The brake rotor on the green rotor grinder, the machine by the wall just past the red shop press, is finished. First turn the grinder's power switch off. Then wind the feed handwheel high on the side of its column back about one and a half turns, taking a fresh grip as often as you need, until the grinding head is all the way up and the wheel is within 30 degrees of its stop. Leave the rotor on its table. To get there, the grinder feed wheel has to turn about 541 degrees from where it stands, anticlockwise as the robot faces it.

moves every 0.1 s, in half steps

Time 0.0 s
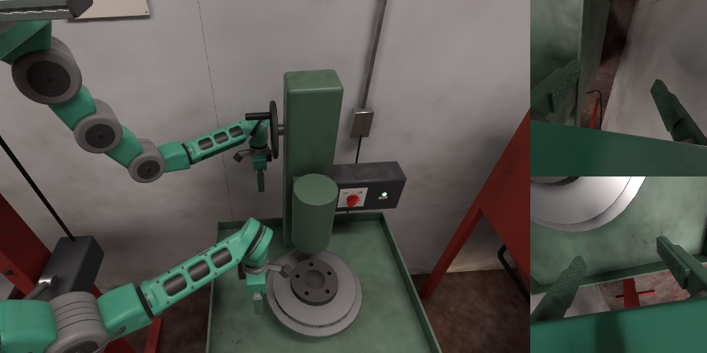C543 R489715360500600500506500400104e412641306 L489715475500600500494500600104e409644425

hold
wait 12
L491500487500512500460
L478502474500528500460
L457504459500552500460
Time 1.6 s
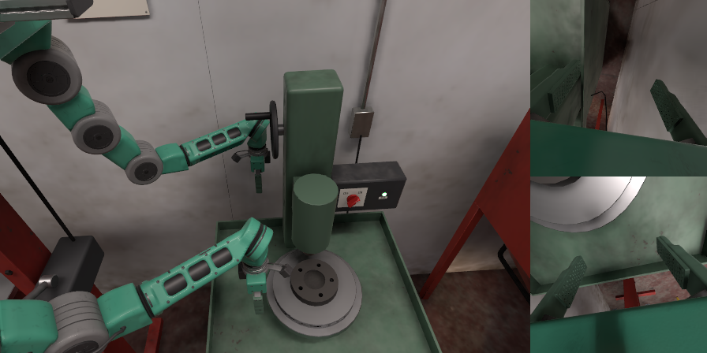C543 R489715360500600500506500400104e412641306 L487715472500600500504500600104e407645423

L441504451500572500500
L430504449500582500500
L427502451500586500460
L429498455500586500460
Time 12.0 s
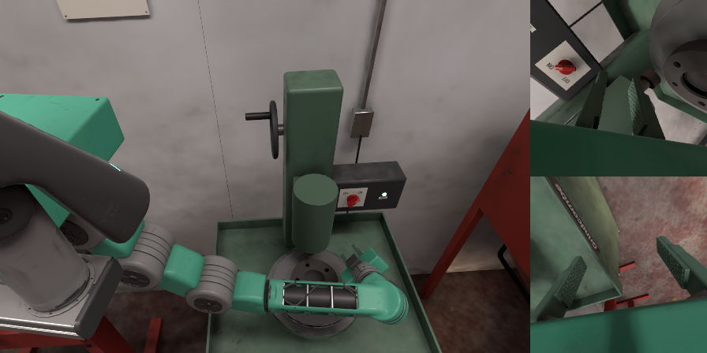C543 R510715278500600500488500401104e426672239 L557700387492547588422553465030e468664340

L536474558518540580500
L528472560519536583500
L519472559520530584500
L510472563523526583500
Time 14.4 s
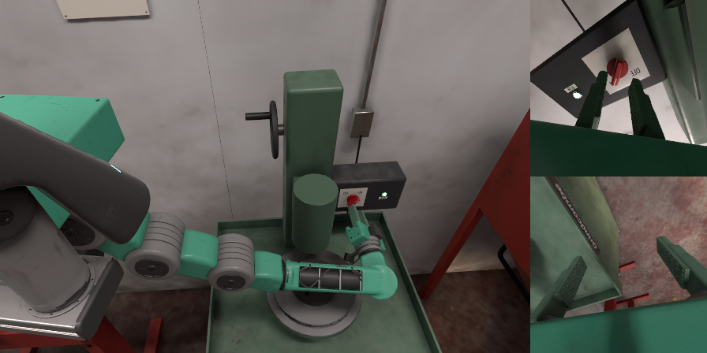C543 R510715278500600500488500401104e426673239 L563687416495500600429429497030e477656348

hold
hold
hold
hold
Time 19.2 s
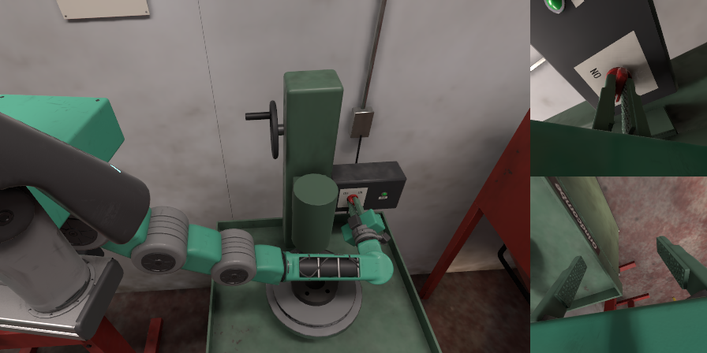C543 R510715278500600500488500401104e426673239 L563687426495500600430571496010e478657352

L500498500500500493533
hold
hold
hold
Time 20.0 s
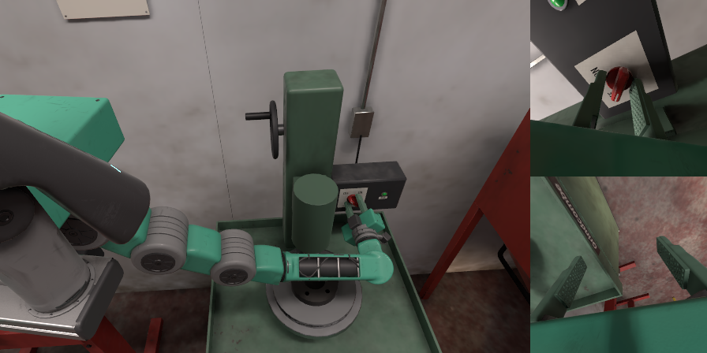C543 R510715278500600500488500401104e426673239 L563687425495500600432573496037e477657352

hold
hold
hold
L501502491
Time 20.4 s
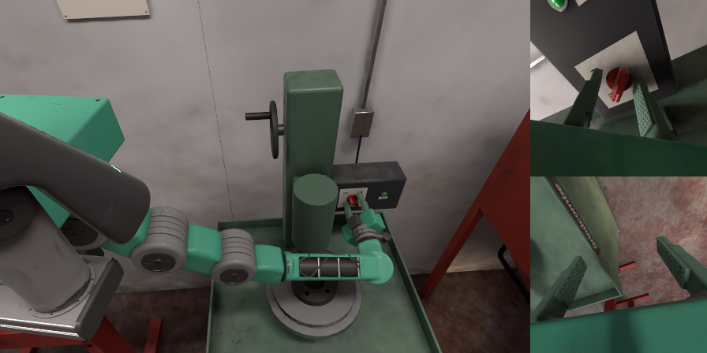C543 R510715278500600500488500401104e426673239 L563687426495500600432573496044e478657352

L502500478
L502500463
L503498454
L508466453507506507500
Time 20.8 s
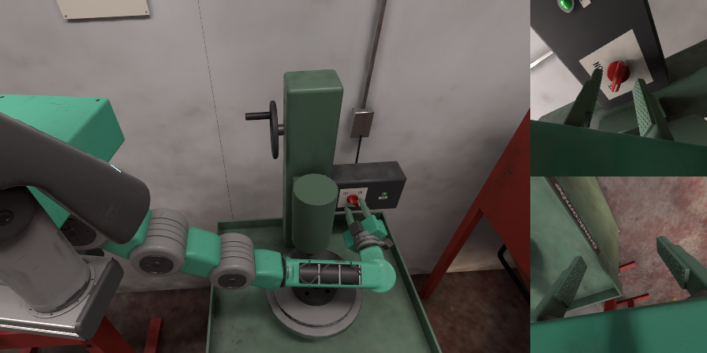C543 R510715278500600500488500401104e427673239 L564687420495500600432573496044e477658349

L514424455518514513500
L510404459521516523500
L508394458523516531500
L506388461524516534500
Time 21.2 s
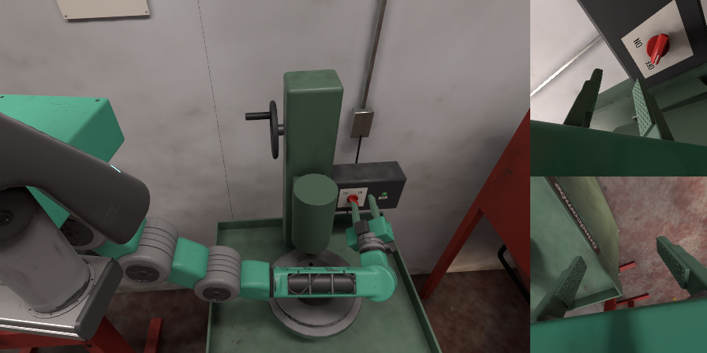C543 R510715278500600500488500401104e427673239 L566669409507487599422561513044e468665345

L501384465525516535500
L492386471528516534500
L486384477532516532500
L479384484535516527500
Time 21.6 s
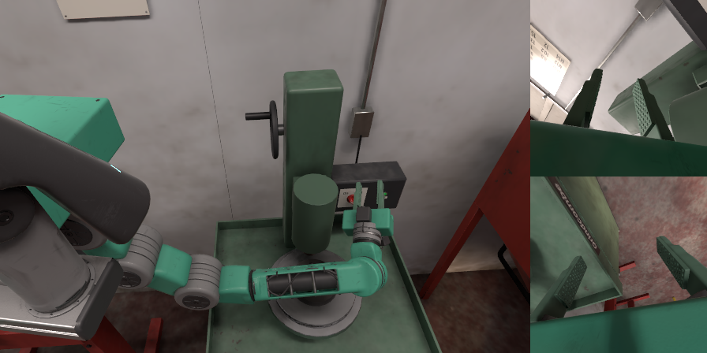C543 R510715278500600500488500401104e427673239 L565645403524472593413536533044e456671345

L474384488538516522500
Re500498500 L470390491539518517500e438528508
L468396491539518513500
L463402491540520511500
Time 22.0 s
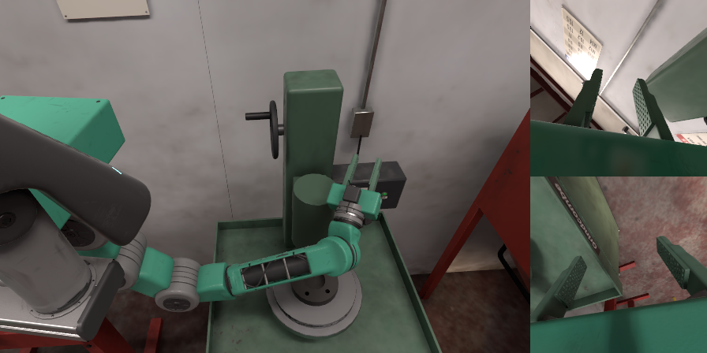C543 R510715278500600500488500401104e426672239 L559621401539452579415513551044e443677346

L460408489540520511500
L454412487541518514500
L446414487541516517500
L438420489543510522500
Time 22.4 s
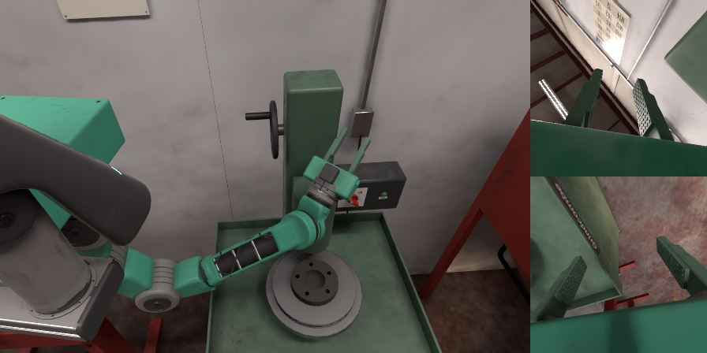C543 R510715278500600500488500401104e426672239 L549602398554437556422488562044e429679347

L430424491547504527500
L419430496551498532500
L417442504549492535500
L412454515550484541500
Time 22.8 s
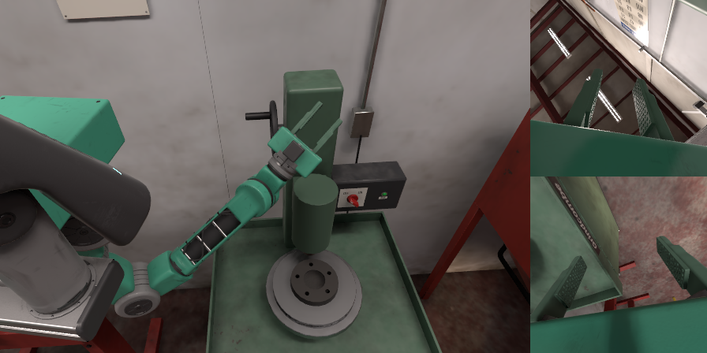C543 R510715278500600500488500401104e426672239 L532587398568435534429451550044e416680345

L410466523552478545500e481514485
L411486532553478548500e482496479
L411508541552480549500e491488477
L418532548547486546500e503490483
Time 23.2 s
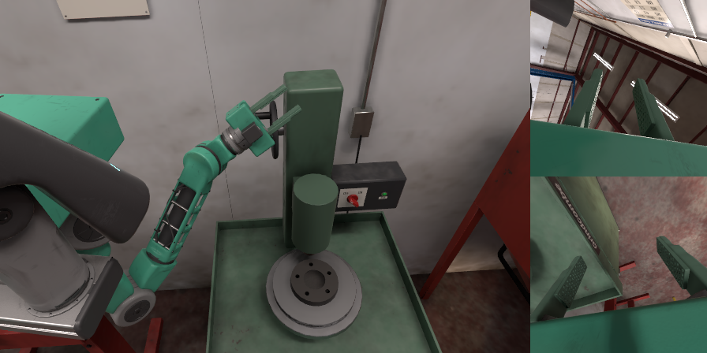C543 R510715278500600500488500401104e426672239 L513584405584451523447416514044e413681340

Re500508500 L425548555542490543500e511490493
L433560562533494537500e518496509
L437568566525498532500e520502524
L443568568521500527500e515504536
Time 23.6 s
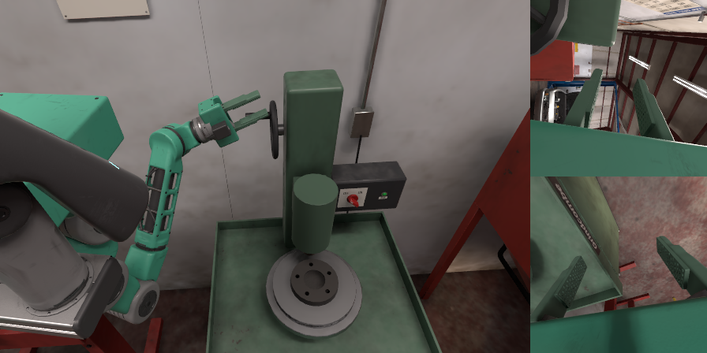C543 R510714278500600500488500401104e427673239 L498596418594470517472405488044e416680341

L443570571517502525500e511502542
L448570571515502521500
L449568574513504520500
L455570575514504519500
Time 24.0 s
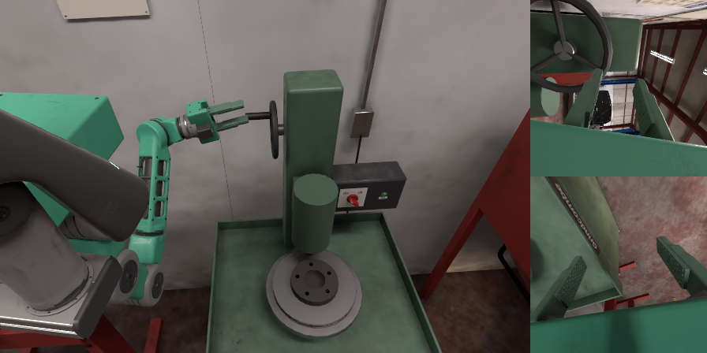C543 R510715277500600500488500401104e426673239 L486611433598484513487404476044e417680351

L459568580514504519500
L469566575514504519500
L480558570515506517500
L491548558513506513500
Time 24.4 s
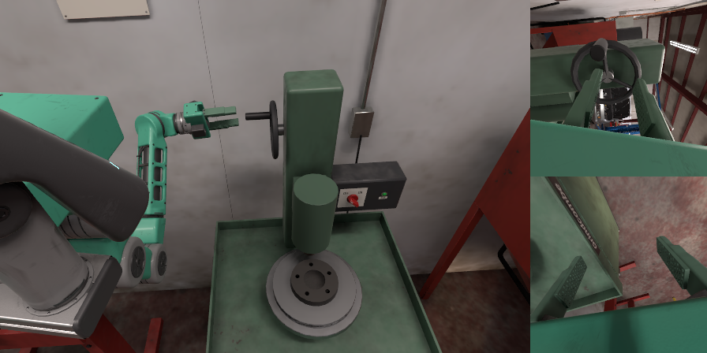C543 R510715278500600500488500401104e426673239 L479623447599494508497406467044e417678364

L499534542510504511500
L502520523
L502508508502500504500
hold
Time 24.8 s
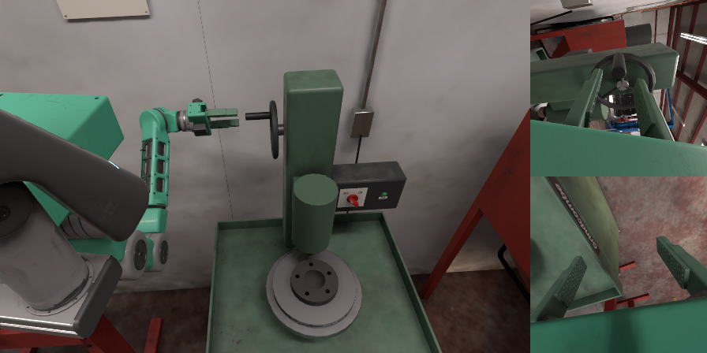C543 R510715278500600500488500401104e426673239 L479630455600500505502408461044e417677370

hold
hold
hold
hold
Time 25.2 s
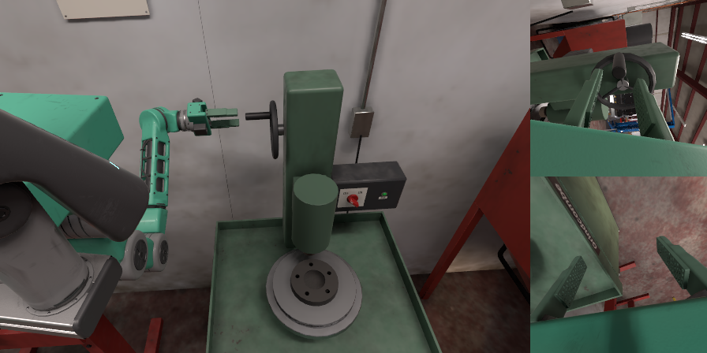C543 R510715278500600500488500401104e427673239 L479630455600500505502408461044e417677370

hold
hold
hold
hold
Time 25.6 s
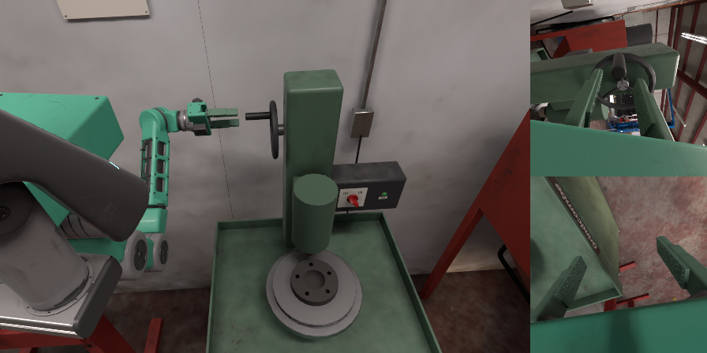C543 R510715278500600500488500401104e427673239 L479630455600500505502408461044e417677370

hold
hold
hold
hold
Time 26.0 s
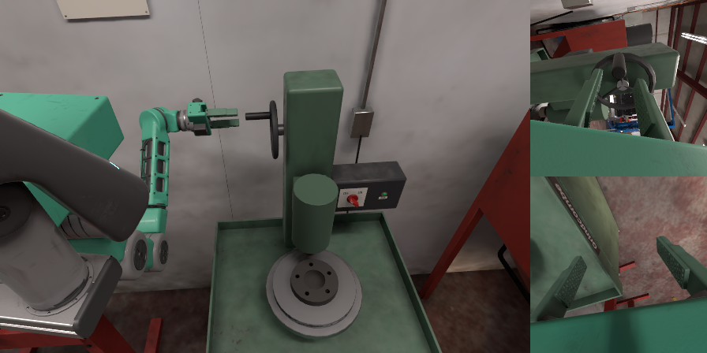C543 R510715278500600500488500401104e427673239 L479630455600500505502408461044e417677370

hold
hold
hold
hold
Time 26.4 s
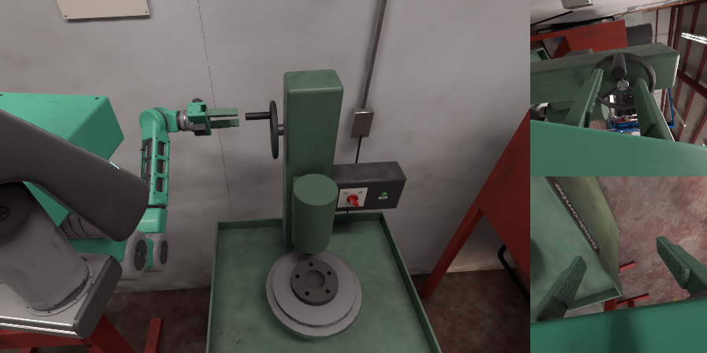C543 R510715278500600500488500401104e426673239 L479630455600500505502408461044e417677370

hold
hold
L503500502
L521498504
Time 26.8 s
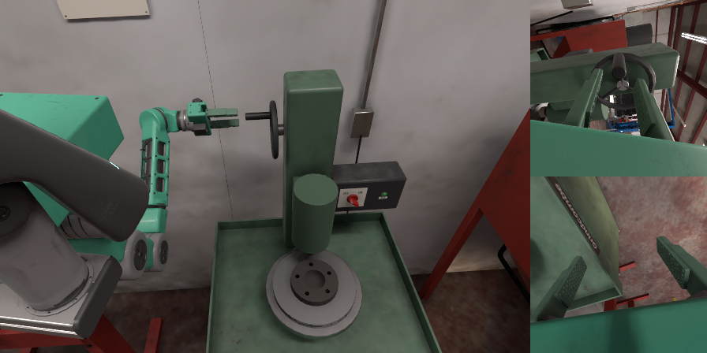C543 R510715278500600500488500401104e427673239 L479630455600500505502408461044e417677370

L544498504
L567498507
L577500506
L563500505
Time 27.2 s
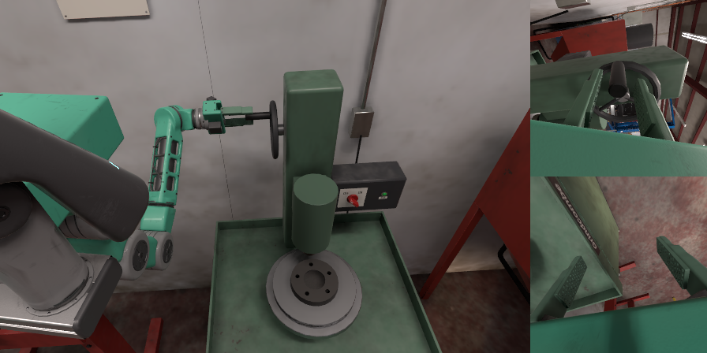C543 R510715278500600500488500401104e426673239 L492629456600500505502408461044e420676371

L543500503
L519500503
hold
hold
